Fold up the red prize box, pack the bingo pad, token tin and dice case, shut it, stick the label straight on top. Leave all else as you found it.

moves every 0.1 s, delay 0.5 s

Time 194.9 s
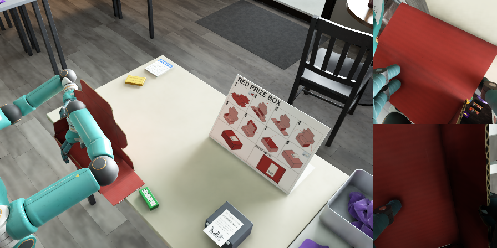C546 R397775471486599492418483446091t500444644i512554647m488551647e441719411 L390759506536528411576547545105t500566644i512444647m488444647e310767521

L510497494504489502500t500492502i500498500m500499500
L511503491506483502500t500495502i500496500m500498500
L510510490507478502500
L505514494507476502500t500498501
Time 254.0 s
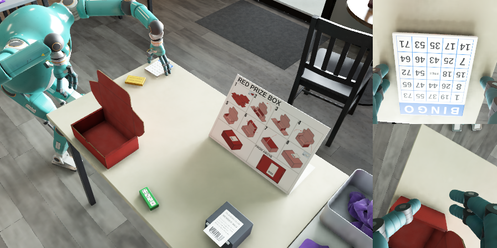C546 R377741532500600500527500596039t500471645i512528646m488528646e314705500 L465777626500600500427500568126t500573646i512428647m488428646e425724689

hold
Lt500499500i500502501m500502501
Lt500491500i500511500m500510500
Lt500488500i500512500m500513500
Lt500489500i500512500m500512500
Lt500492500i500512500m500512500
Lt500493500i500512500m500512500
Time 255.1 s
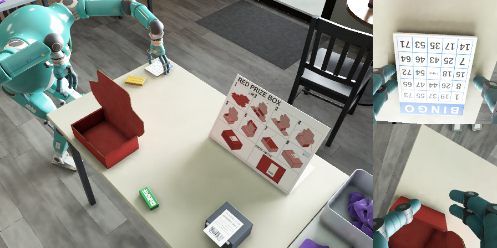C546 R377741532500600500527500596039t500471645i512528646m488528646e314705500 L465776626500600500427500568106t500562646i512439646m488440647e425724689

Lt500471501i500523501m500524500
Lt500471500i500522500
Lt500467498i500526499m500527498
L500500500
L500497500
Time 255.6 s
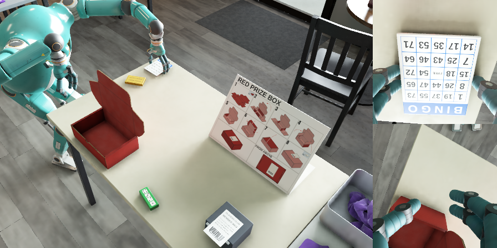C546 R377741532500600500527500596039t500471645i512528646m488528646e314705500 L465776626500600500427500568097t500560646i512446646m488446646e425724689

L500490500
L500483500
L500476500
L500471500
L500467500
L499465499
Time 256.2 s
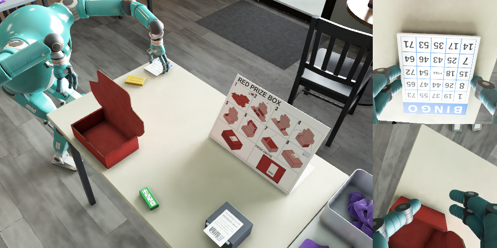C546 R377741532500600500527500596039t500471645i512528646m488528646e314705500 L465776626500600500427500568094t500558646i512447647m488448647e425723689

L500468499
L500475500
L500484500
L500493500
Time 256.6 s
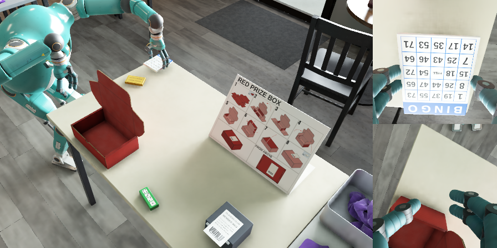C546 R377741532500600500527500596039t500471645i512528646m488528646e314705500 L465768626500600500427500568094t500558646i512447647m488448647e424719688

L500498500
hold
Rt500499500i500501500m500501500
R504502505t500490500i500509500m500510500
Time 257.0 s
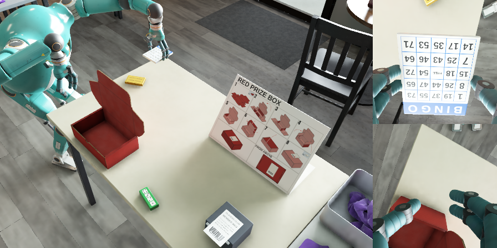C546 R377741532500600500527500596039t500471645i512528646m488528646e314705500 L465755626500600500427500568094t500558646i512447647m488448647e423713685

R509506514t500482500i500518500m500518500
R518510525500499500500t500479500i500521500m500521500
R526512534
R531513539t500492500
R534512539500499500500
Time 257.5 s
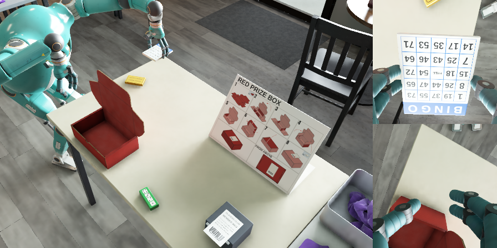C546 R377741532500600500527500596039t500471645i512528646m488528646e314705500 L465752626500600500427500568094t500558646i512447647m488448647e423712685

R535510539m500502500e550501516
R536509538501499499500
R536508537
R537508537500499499500
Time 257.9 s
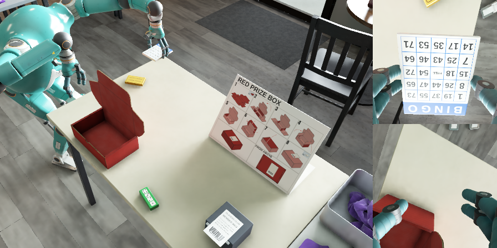C546 R384745542500600500526501596079t500451646i512548647m488547647e326706501 L465752626500600500427500568094t500558646i512447647m488448647e423712685

R537507537500499499500
R537507538
R536506537501499500500e536500534
R537505537 Le499496501
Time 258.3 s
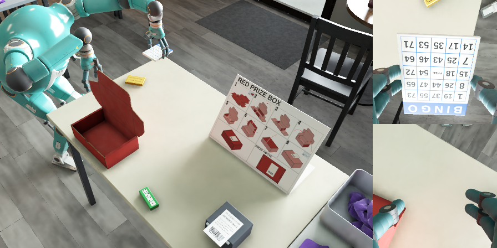C546 R399750558499600500525501597085t500448646i512550646m488551646e348707508 L465752626500600500427500568094t500558646i512447647m488448647e423712685

R537505537500499499500
R536505537500499499500
R532504532
R524503524
